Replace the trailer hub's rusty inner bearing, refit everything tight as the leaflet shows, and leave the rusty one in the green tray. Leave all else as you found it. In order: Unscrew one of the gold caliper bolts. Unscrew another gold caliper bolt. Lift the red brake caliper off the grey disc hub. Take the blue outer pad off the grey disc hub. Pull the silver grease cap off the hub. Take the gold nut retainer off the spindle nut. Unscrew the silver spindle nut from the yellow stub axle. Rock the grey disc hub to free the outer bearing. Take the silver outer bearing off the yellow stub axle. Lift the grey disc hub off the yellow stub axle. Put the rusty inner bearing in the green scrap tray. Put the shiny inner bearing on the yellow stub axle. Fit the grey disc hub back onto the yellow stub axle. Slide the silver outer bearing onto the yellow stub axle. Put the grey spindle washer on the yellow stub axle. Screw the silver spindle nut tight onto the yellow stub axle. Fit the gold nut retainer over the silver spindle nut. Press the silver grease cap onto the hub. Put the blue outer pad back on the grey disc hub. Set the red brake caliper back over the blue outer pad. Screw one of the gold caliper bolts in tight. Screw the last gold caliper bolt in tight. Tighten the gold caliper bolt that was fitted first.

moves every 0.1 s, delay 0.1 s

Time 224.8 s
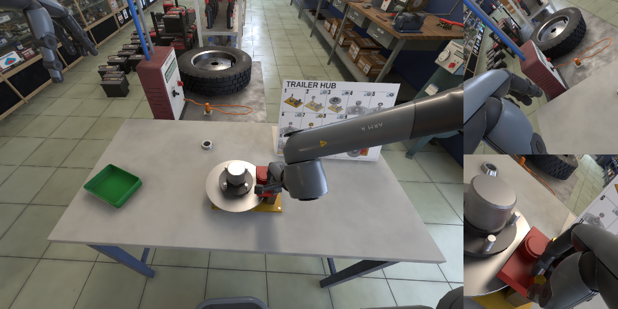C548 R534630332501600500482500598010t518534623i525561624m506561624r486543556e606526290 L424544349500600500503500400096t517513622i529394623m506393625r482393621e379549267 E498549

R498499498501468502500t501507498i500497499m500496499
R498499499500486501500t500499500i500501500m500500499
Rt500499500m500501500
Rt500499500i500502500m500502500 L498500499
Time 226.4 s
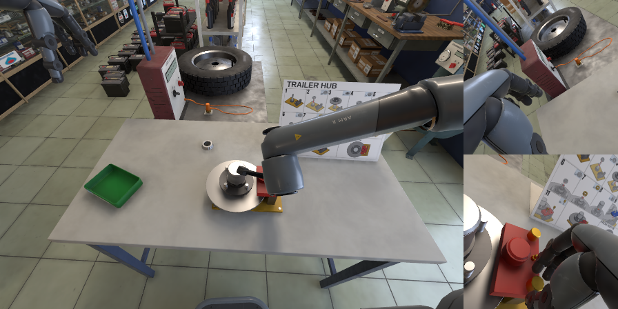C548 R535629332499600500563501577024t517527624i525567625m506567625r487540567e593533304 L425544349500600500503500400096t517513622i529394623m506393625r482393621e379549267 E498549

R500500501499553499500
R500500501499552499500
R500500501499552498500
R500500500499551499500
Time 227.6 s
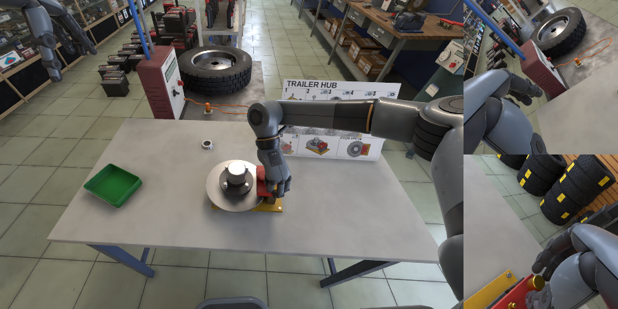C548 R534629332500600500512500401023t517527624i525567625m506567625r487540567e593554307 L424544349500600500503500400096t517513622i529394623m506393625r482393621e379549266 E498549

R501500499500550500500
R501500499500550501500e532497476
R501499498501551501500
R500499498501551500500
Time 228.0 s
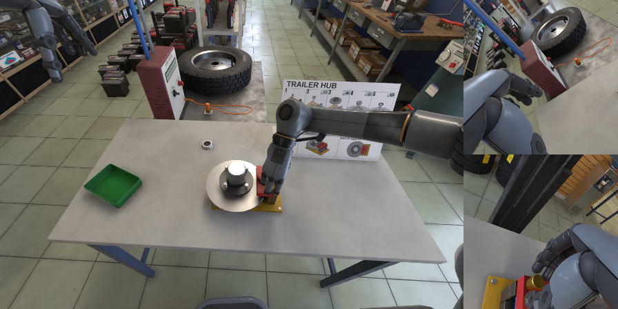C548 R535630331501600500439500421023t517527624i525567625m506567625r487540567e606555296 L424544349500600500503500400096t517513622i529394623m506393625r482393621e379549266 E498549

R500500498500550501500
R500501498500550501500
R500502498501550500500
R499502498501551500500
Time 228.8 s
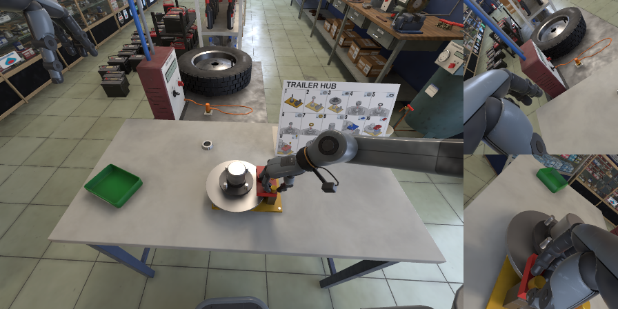C548 R535631331500600500403500525015t517531624i525562625m506562625r487540567e621547277 L424544349500600500503500400096t517513622i529394623m506393625r482393621e379549266 E498549

Rt500500499i500495500m500500499
Rt501506498i500498499m500497498
Rt502517494i500494497m500493496r500500497
Rt503524492i499490496m500489496
R500500500500497500500t502518494i499492497m500492497r500500497
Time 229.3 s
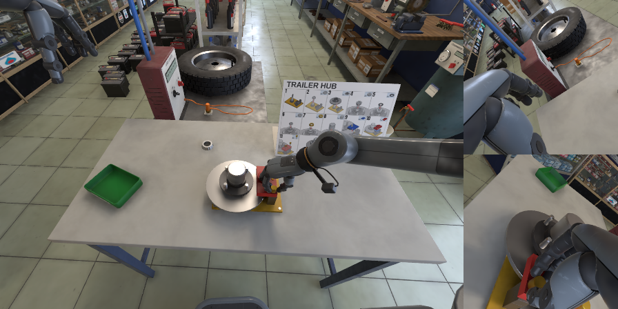C548 R535631331500600500403500525011t517532623i525560624m506561624r487540565e621547277 L424544349500600500503500400096t517513622i529394623m506393625r482393621e379549266 E498549

R500500500500479500500r500500497
R500500501500459499500r500500497
R501500501500451500500t501518494i499491497m500491496r500500497 L500500501
R500501502500449500500t502521493i499490497m500490496r500500497
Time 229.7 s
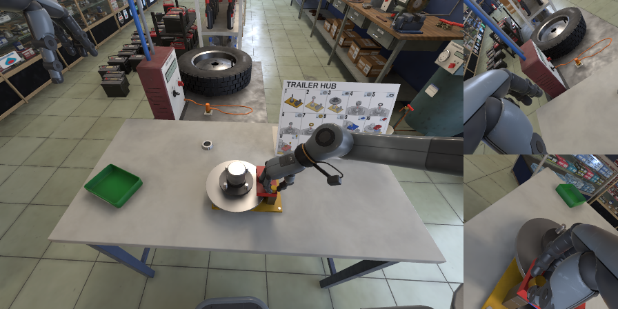C548 R535631331500600500401500484011t517533623i525560624m506561624r487540561e617553284 L424544349500600500503500400096t517513622i529394623m506393625r482393621e379549266 E498549

R500501502500449500500t502523491i499488496m500489495e473509534
R500501502501449500500t502524491m500488495r500501498
R499501502501449499500r500501498
R499501502500449499500
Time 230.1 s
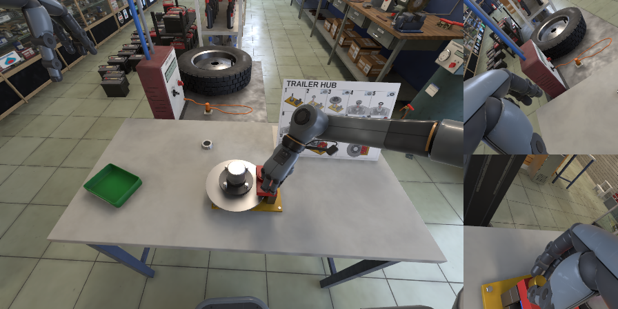C548 R535630331499600500441499419010t517533623i525560624m506560624r487541558e604555298 L424543349500600500503500400096t517513622i529394623m506393625r482393621e379549267 E498549

R499501502500449499500
R499501501501449499500r500501499
R499501501502449499500
R499501501501449499500e472488516
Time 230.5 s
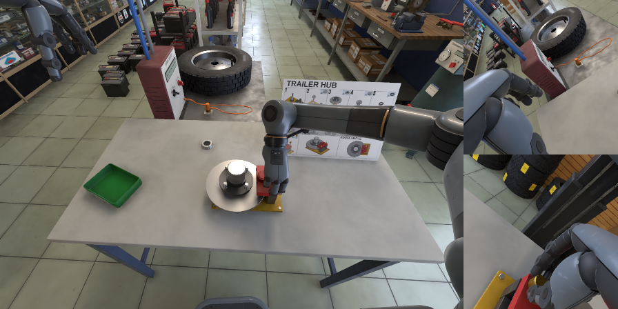C548 R535629332499600500514500401010t517533623i525560624m506561624r487542557e591555307 L424543349500600500503500400096t517513622i529394623m506393625r482393621e379549267 E498549

R499501501501449499500
R499501501501449500500
R499501500501448500500
R499501500501448500500
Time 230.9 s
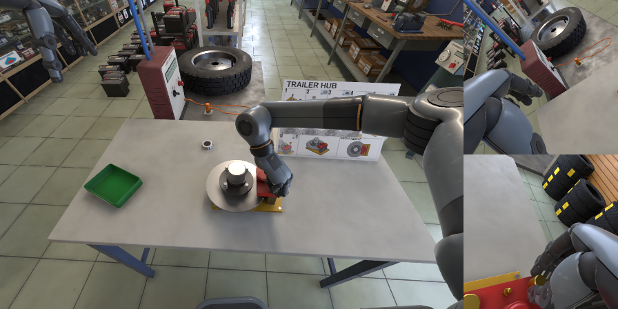C548 R534630332499600499579500438010t517534623i525560624m506561625r487542556e584549311 L424544349500600500503500400096t517513622i529394623m506393625r482393621e379549267 E498549

R499501500501448500500
R500501500502449501500
R500501499501449501500
R500501499501449501500e510478492
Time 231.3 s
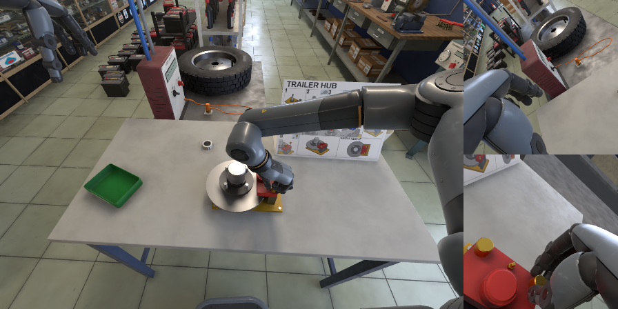C548 R534630332500600500599500512010t517533623i525560624m506561624r487542556e585542310 L424544349500600500503500400096t517513622i529394623m506393625r482393621e379549267 E498549

R501501499501449501500
R502501499501449501500 L501500501
R502501499501449501500
R502501499500449501500
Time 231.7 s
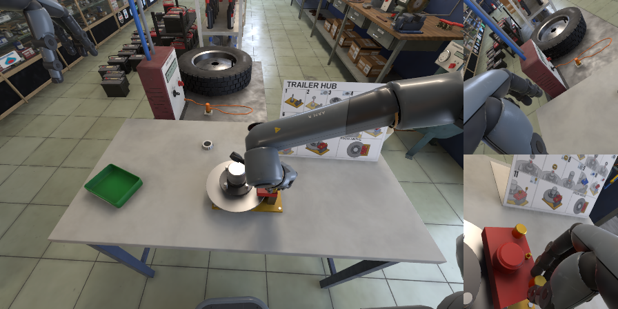C548 R535630332500600500563500578010t517533623i525560624m506560624r487542556e595533303 L425544349501600500503500400096t517513622i529394623m506393625r482393621e379549267 E498549

R502501499500449501500e532484469
R502501499501450501500
R502500499501449501500
R502500499500452501500t501518494i499491497m500491496r500501500
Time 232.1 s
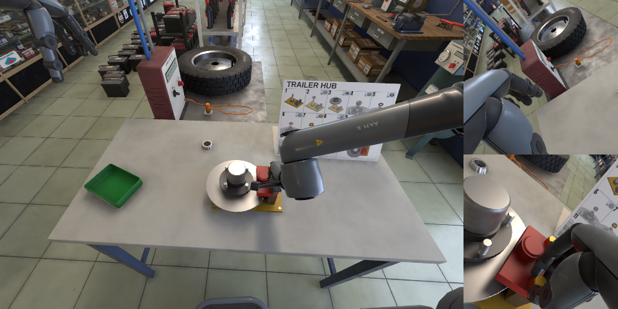C548 R535630332501600500491500600010t517533623i525560624m506560624r487542556e608527289 L425544349501600500503500400096t517513622i529394623m506393625r482393621e379549267 E498549

R501500500500469502500t500506498i500497499m500497499r500501500 L500500500
R501500501501487502500t500499500i500501500m500501500r500499500
Rt500499500i500501500r500499500
Rt500499500i500502500m500502500
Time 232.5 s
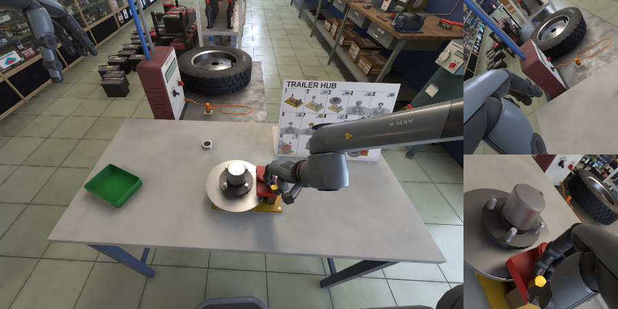C548 R535630332500600501453500588014t517531624i525562625m506562625r487542556e610525285 L424544349500600500503500400096t517513622i529394623m506393625r482393621e379549267 E498549

R500500500499500500500t500498500i500502500m500502500
Rt500496500i500504500m500505500r500500502
Rm500505500r500499505
R500500500500502500500m500505500r500498506
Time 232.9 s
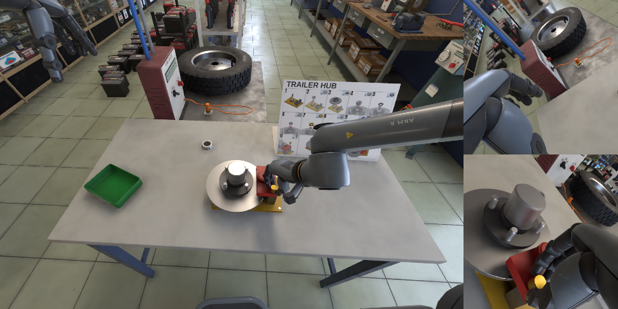C548 R535630332500600500453500588019t517528624i525565625m506564624r487542558e610525285 L424544349500600500503500400096t517513622i529394623m506393625r482393621e379549266 E498549

R499499500500518500500m500505501r500499506e496504507
R499499501499538499500m500504501r500500505
R499498501499549499500m500500501
R499498501500553499500m500498500r500500502e470511535
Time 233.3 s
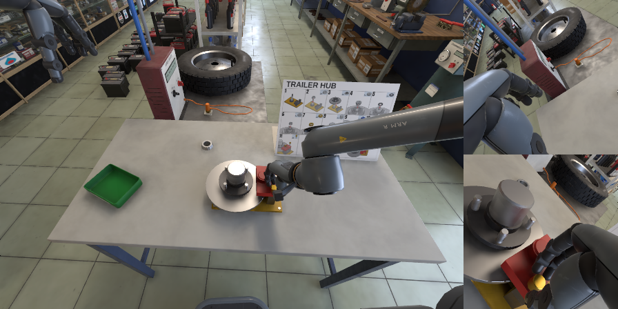C548 R535630332500600499489501599024t517527624i525566625m506569625r487540565e606528292 L424544349500600500503500400096t517513622i529394623m506393625r482393621e379549267 E498549

R499499501500553499500
R499500501499553498500
R500500500499553498500
R500500500499553499500
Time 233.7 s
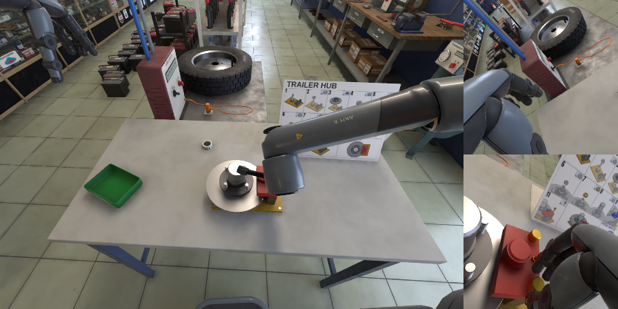C548 R534629332499600500563501577023t517527624i525566625m506567625r487540566e592535305 L424544349500600500503500400096t517513622i529394623m506393625r482393621e379549266 E498549

R500500500499553499500
R501501500499553499500e479519513 L501500500
R500501500499552499500
R500500501499552499500
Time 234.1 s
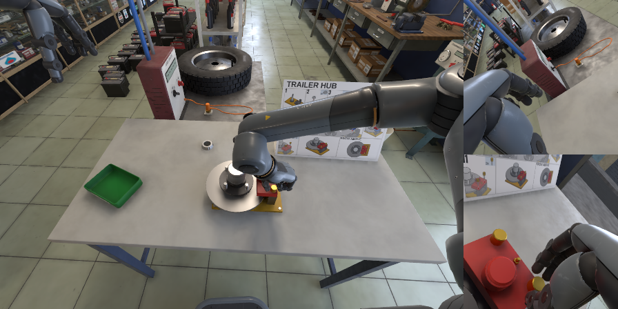C548 R534629332500600500600500508023t517527624i525566625m506567625r487540566e584543311 L425544349500600500503500400096t517513622i529394623m506393625r482393621e379549267 E498549

R501500501499552499500
R501500500500552499500
R501501500500551500500
R502501500500552500500 L500499499
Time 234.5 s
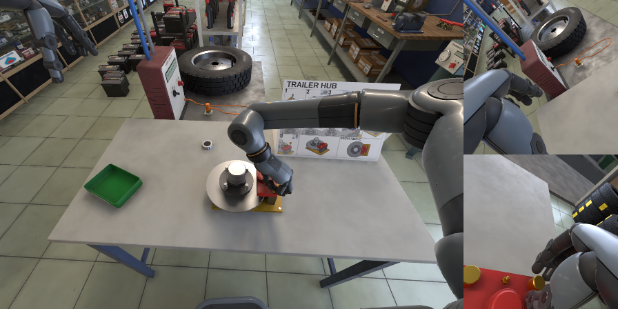C548 R534629332500600500576500435023t517527624i525566625m506567625r487540566e585551310 L425544349500600500503500400096t517513622i529394623m506393625r482393621e379549266 E498549

R502500499500552500500
R501500499500551500500
R501500499500551500500
R502500499500552500500e530502481
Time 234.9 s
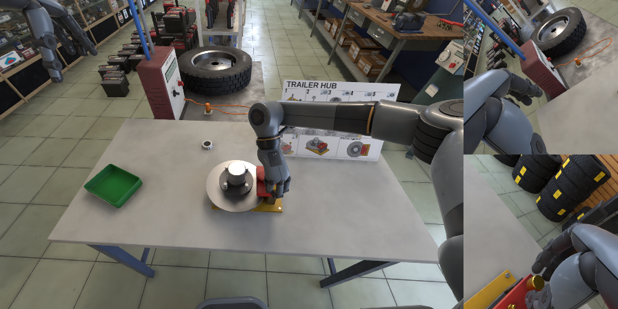C548 R534629332501600500507500400023t517527624i525566625m506567625r487540566e595556305 L424544349500600500503500400096t517513622i529394623m506393625r482393621e379549266 E498549

R501500499500552501500
R501499499501552501500
R501499499501552501500
R500500498500552501500
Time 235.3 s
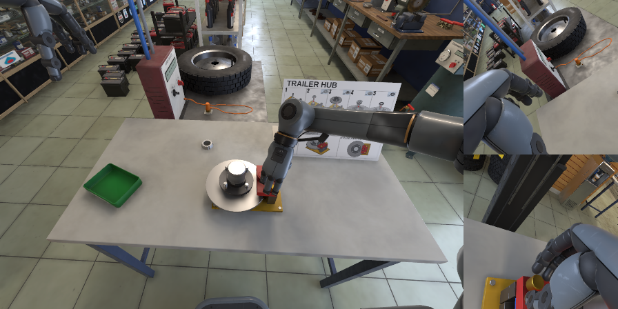C548 R535628332501600500434500425023t517527624i525566625m506567625r487540566e609554293 L424543349500600500503500400096t517513622i529394623m506393625r482393621e379549267 E498549

R499500497500552501500
R499501498501552500500
R499502498501551500500
R499502497501549501500t500501500i500499500m500498500e513476476
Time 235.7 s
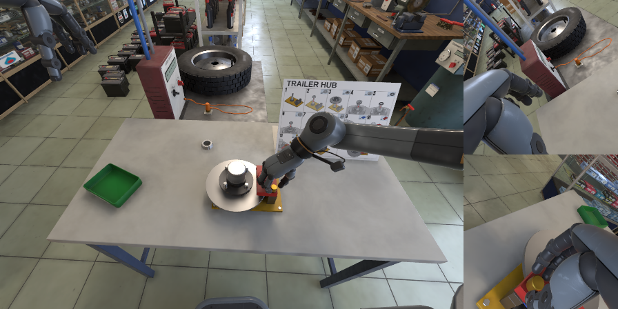C548 R535629331501600499400501494023t517527624i525566625m506567625r487540566e619549280 L424543349500600500503500400096t517513622i529394623m506393625r482393621e379549267 E498549

R499500498501535502500t500505500i500495500m500495500
R498499499501517501500m500495500
R499500500501506500500t500505500i499494500m500495500
Rt500504500i499494500m500500499
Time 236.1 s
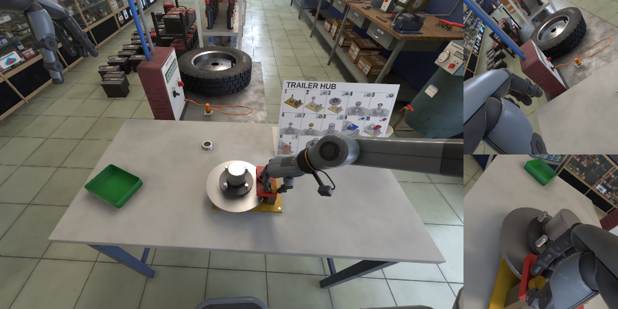C548 R534631331500600499407500538015t517530624i525562625m506562625r487540566e621545277 L424545349500600500503500400096t517513622i529394623m506393625r482393621e379549267 E498549

R500500500t500499500i499494500
Rt500507498i500497499m500496499
R500500500500499500500t501517494i499493496m500491497r500500497
R501501500500485499500
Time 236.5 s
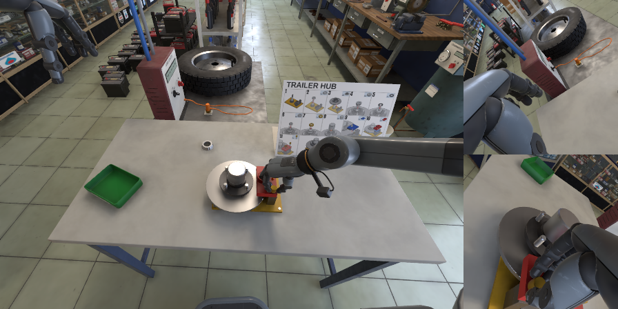C548 R534631331500600500407500538012t517531624i525559625m506561624r487540566e621545276 L424545349500600500503500400096t517513622i529394623m506393625r482393621e379549266 E498549

R502502501500466499500t502518494i499492497m500492497r500500497
R502502502500455500500t502519494i499490497m500491497r500500497
R501502502500450500500t502521492i499489496m500489495r500500497
R501502502500448500500t502523491i499487495m500488495r500500497
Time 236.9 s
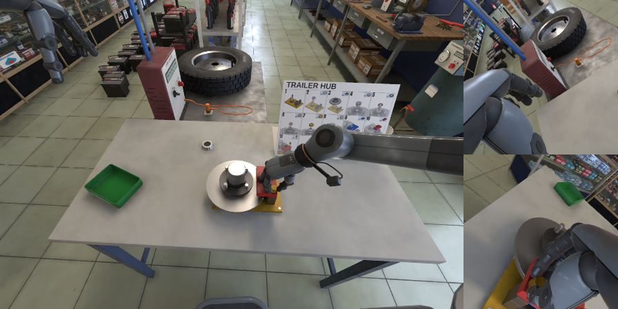C548 R535631331500600500401500487010t518533623i525559625m506560624r487540562e617552284 L424544349500600500503500400096t517513622i529394623m506393625r482393621e379549267 E498549

R501502503500448500500t502524490r500500497
R500502503501448500500t502524491
R500503503501447499500m500487494r500501498
R499503503501447499500
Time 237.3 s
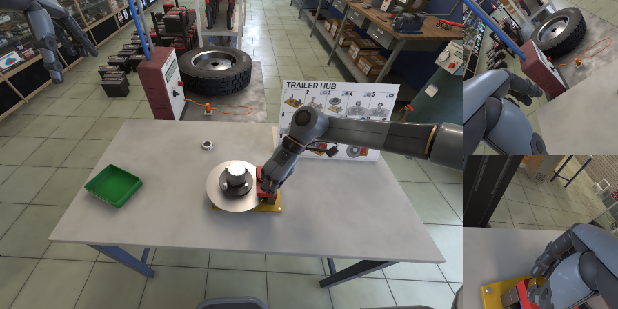C548 R535631331499600500440499420010t518533623i525559624m506560624r487540558e605557298 L424544349500600500503500400096t517513622i529394623m506393625r482393621e379549267 E498549

R499503502500447499500e464497528
R499503502501447499500r500501499
R499503502501447499500
R499503502501448499500
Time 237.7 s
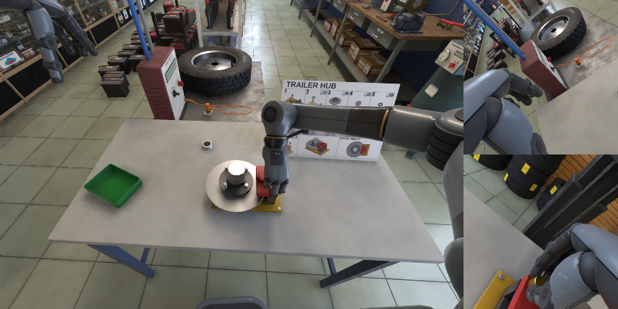C548 R535630332499600500515500401010t518533623i525559624m506560624r487542557e591555308 L424544349500600500503500400096t517513622i529394623m506393625r482393621e379549267 E498549

R498503501501447499500
R498503501501447500500e483484508
R499503501501447500500
R499503500501447500500
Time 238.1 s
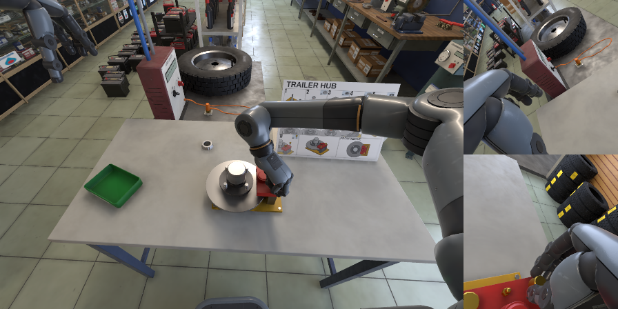C548 R534629332499600499581500441010t518533623i525559624m506560624r487542557e584548311 L424544349500600500503500400096t517513622i529394623m506393625r482393621e379549267 E498549

R499503500501448500500
R499503500501448500500t500523490r500501500
R500503499501447501500
R500503499501447501500e513478491
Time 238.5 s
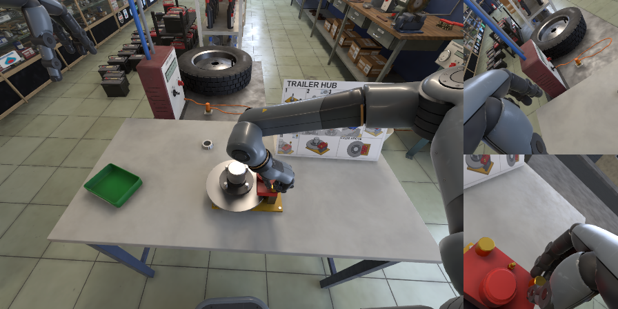C548 R534629332500600500599500516010t517533623i525559624m506560624r486543557e586540310 L424543349500600500503500400096t517513622i529394623m506393625r482393621e379549267 E498549

R501502498501447501500e521482486 L501500501
R501502498501447501500
R502502498501447501500
R502502498500447501500
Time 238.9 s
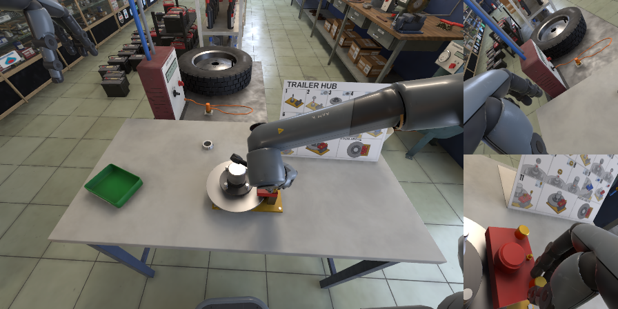C548 R534630332500600500558500582010t517532623i525558624m506560624r486543557e597533302 L425544349501600500503500400096t517513622i529394623m506393625r482393621e379549267 E498549

R503502498500448501500
R503501498501448501500
R503501498501447501500e525487466
R503501499501458501500t501513496i500495498m500493497
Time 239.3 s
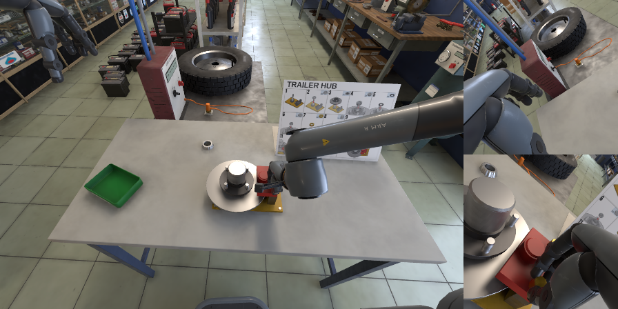C548 R535630332501600500482500598010t517533623i525558624m506560624r486543557e610527288 L425544349501600500503500400096t517513622i529394623m506393625r482393621e379549267 E498549

R503501500500478501500t500499500i500499500m500499500
R503501500500492501500i500501500m500501500
Rt499498500i500501500m500502500
R502501500t499498500i500501500m500502500 L501500500
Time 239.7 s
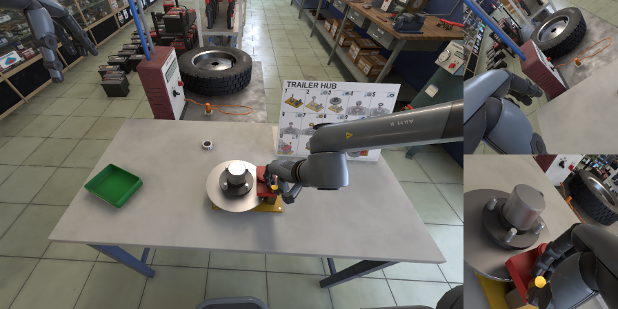C548 R535630332500600500453500588014t517530623i525561625m506561624r486543557e611526284 L425544349501600500503500400096t517513622i529394623m506393625r482393621e379549267 E498549

R501500500t500498500i500501500m500503500 L501500499
R500500500t500497500i500502499m500503500
Rt500499500
R500500500499512500500
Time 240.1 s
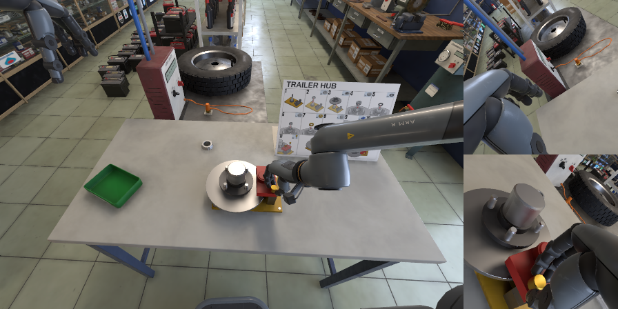C548 R535631332500600500453500588019t517528623i525563624m506564624r486543557e611526285 L425544349500600500503500400096t517513622i529394623m506393625r482393621e379549266 E498549

R499499500499533499500
R499498500499548499500e481510527
R499497501500553499500i500499500
R498498501500554499500
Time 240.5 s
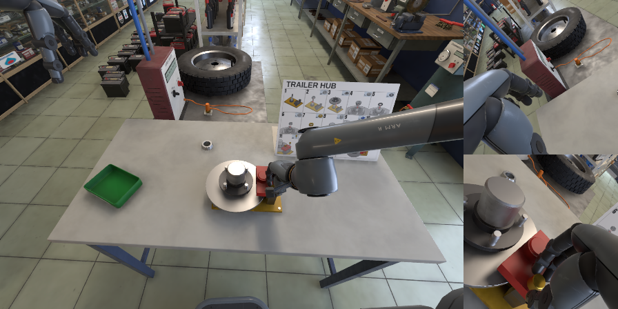C548 R535630332499600499504501600020t517528623i525564624m506565624r486543557e604530294 L424544349500600500503500400096t517513622i529394623m506393625r482393621e379549267 E498549

R499499501500554499500i500501500r500499503
R500500500499554498500t500499500i500502500m500501500r500498506e465517530
R500501500499554498500r500498506
R499501501499554499500r500499504
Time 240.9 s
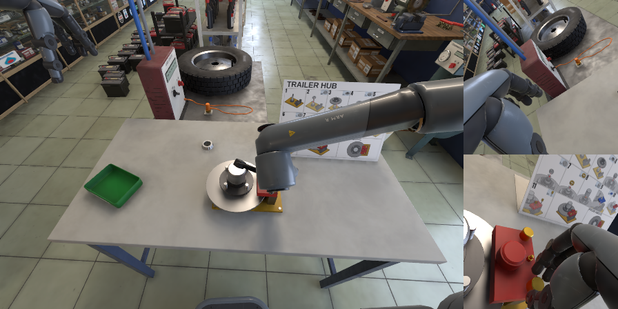C548 R535629332499600500576500565021t517528623i525565624m506566624r487541561e590538307 L425544349500600500503500400096t517513622i529394623m506393625r482393621e379549266 E498549

R499500501499554499500i500501501r500499503
R500500500499553499500r500499503
R500501500499553499500e489510506
R501501500500553499500t500500501
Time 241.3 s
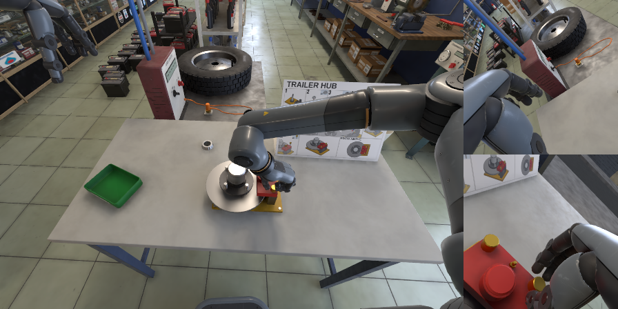C548 R534629332500600500599500489022t517527623i525566625m506566624r487540566e584546311 L425544349500600500503500400096t517513622i529394623m506393625r482393621e379549266 E498549

R501500501500553500500e501510500
R501500500500553500500
R501499500500553500500
R502500500500553500500r500500501
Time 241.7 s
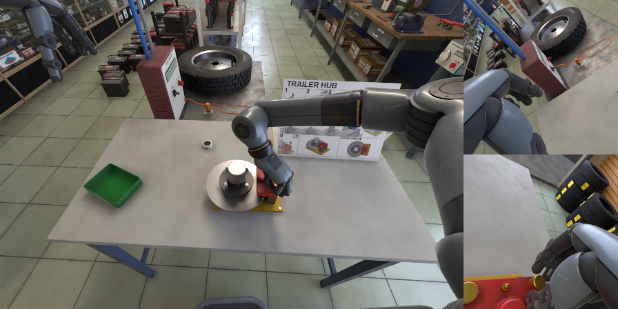C548 R534628332501600500561500421022t517527624i525566625m506566624r487540566e587550310 L425544349500600500503500400096t517513622i529394623m506393625r482393621e379549267 E498549

R502501500500553500500
R501500499500553501500
R501500499500554501500
R501500499500554501500
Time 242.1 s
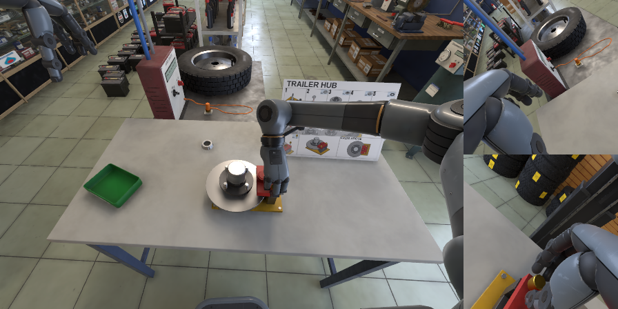C548 R535629332501600500484500401022t517527624i525566625m506566624r487540567e599554303 L424544349500600500503500400096t517513622i529394623m506393625r482393621e379549266 E498549

R501500498500553501500
R501499498500553500500
R500499498501553500500
R500500498501553501500
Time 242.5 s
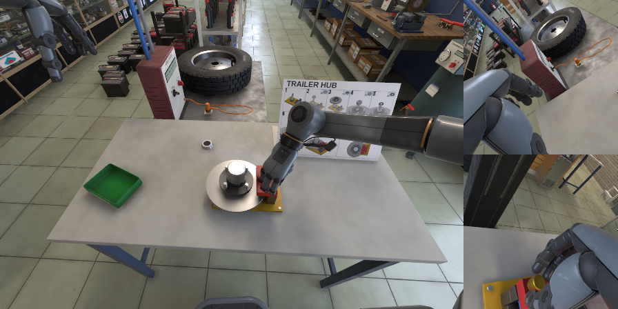C548 R535629331501600499418501443022t517527624i525566625m506566624r487540567e613553289 L424544349500600500503500400096t517513622i529394623m506393625r482393621e379549267 E498549

R499501498501553501500
R499501498501550501500
R499501499501543501500
R498501499501538501500t500502500i500499500e502474491
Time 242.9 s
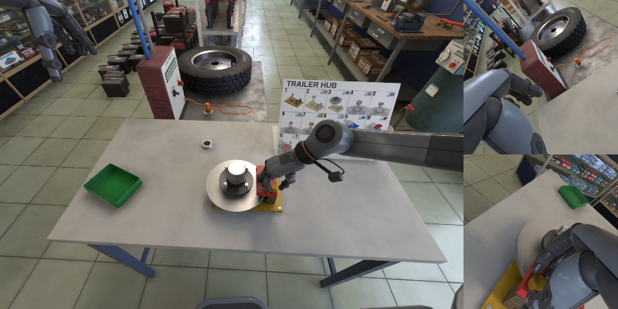C548 R535630331501600499402501517022t517527624i525566625m506566624r487540567e620546277 L424544349500600500503500400096t517513622i529394623m506393625r482393621e379549267 E498549

R497500499501528501500t500506500i499494500m500496501
R499499501501514501500m500497501
R500501501500505500500t500506500i499494500m500496501
Rt500501500i499494500m500499500
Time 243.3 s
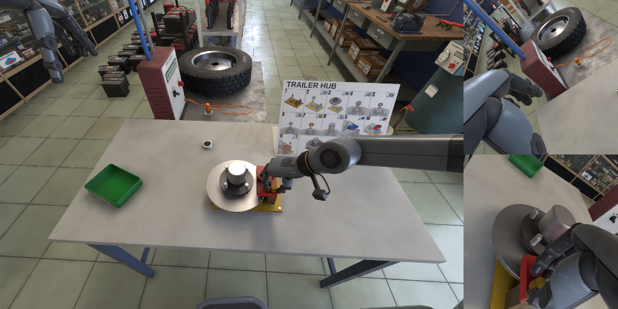C548 R535630331500600500413500549014t517531624i525561625m506563625r487540567e620540277 L425544349500600500503500400096t517513622i529394623m506393625r482393621e379549267 E498549

Ri499494499
Rt501509497i500496498m500496498r500500499
Rt502519494i499492497m500492497r500500497
R501501500500491499500t503528490i499488495m500488495
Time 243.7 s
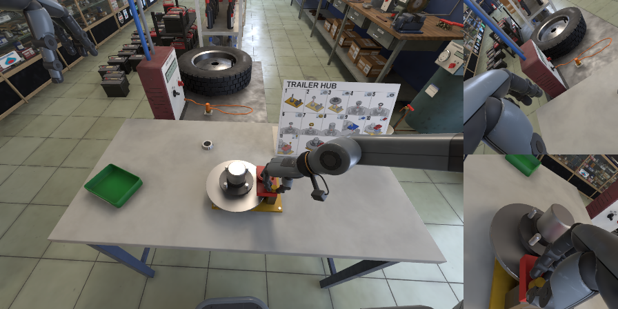C548 R535630331500600500413500550011t517532624i525558625m506561625r487540566e620540277 L425544349500600500503500400096t517513622i529394623m506393625r482393621e379549267 E498549

R502501501500478499500t503528489i499487495m500487494r500500497
R502501502500469500500r500500497
R502502502500463500500r500500497
R501502503500455500500r500500497 L500500501
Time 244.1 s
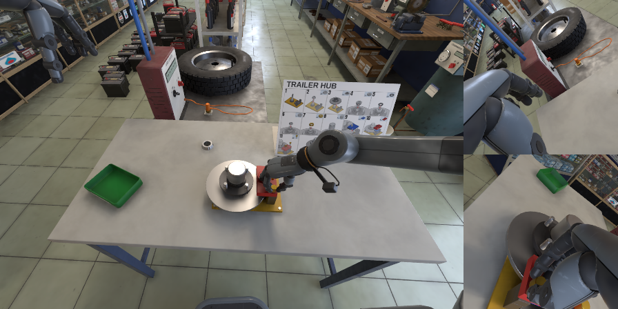C548 R535630331500600500400500509009t517534624i525558625m506562625r487540562e619546279 L425544349500600500503500400096t517513622i529394623m506393625r482393621e379549267 E498549

R501502503500448500500
R501502503500446500500r500501497
R500502503501446500500
R499502503501445500500
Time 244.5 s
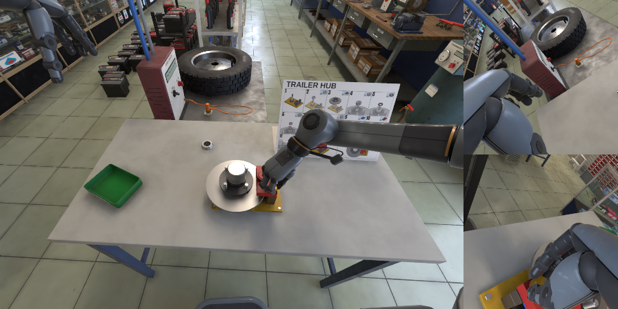C548 R535630331499600500423500436009t517534624i525558625m506562624r487541558e610553292 L424544349500600500503500400096t517513622i529394623m506393625r482393621e379549267 E498549

R499502503500445499500t502526490r500501499e463502534
R498503503500446499500
R498503502501446500500
R498503502501446500500r500501499
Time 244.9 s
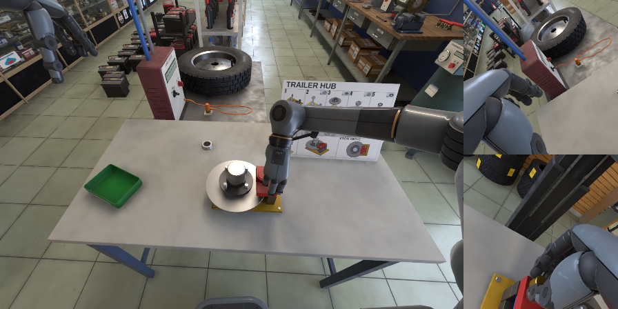C548 R535630332499600500494500400009t517534624i525558625m506561624r487542557e596554305 L424544349500600500503500400096t517513622i529394623m506393625r482393621e379549266 E498549

R497503501501445499500
R497503501501445499500
R497503500500445500500
R498503500500446500500e483485507
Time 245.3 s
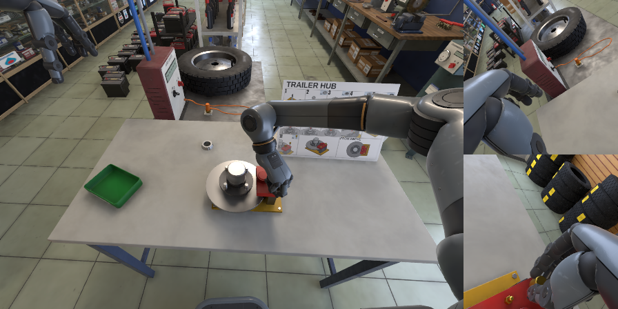C548 R535630332499600500568500427009t517534624i525558625m506561624r486543557e585550311 L424544349500600500503500400096t517513622i529394623m506393625r482393621e379549266 E498549

R498503499500446500500
R498503498501445500500
R499503498501445500500
R500503498500445500500
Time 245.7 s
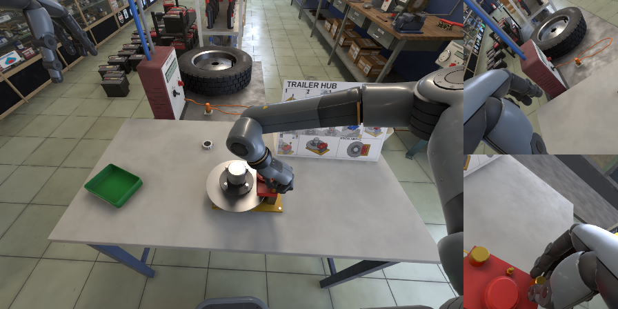C548 R534629333500600501600500499009t517534624i524558625m506561624r486543557e583542311 L424544349500600500503500400096t517513622i529394623m506393625r482393621e379549266 E498549

R501502498500446500500
R502502497500446501500 L502500501
R502502497500446501500
R503502498500446500500t501526489
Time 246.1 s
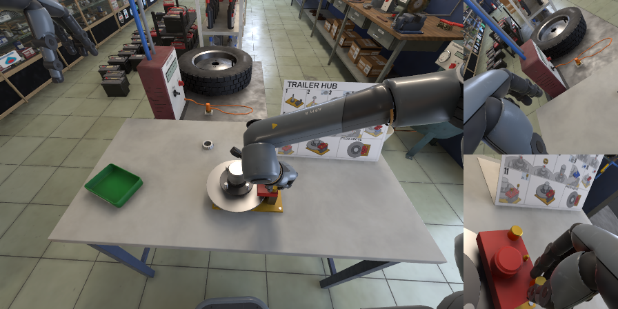C548 R534629332499600500569500572009t517534624i524558625m506561624r486543557e592533305 L425544349501600500503500400096t517513622i529394623m506393625r482393621e380549267 E498549

R503502498501446500500
R504502498501446500500
R504502498501446501500
R504502499500446501500e527487465
